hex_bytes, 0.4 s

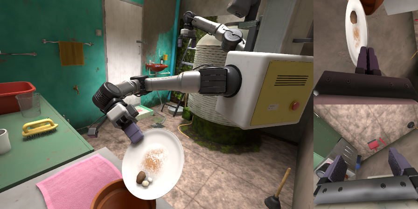R 211 -23 1159, 0 100 0, 96 0 29, 94. L -42 257 393, 66 53 -54, 19 57 80, 3. Base. Camera 497, 2 35 94, 100 -7 0

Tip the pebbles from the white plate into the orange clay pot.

8008008008008008000008526827706C369CAE5FF6800800800
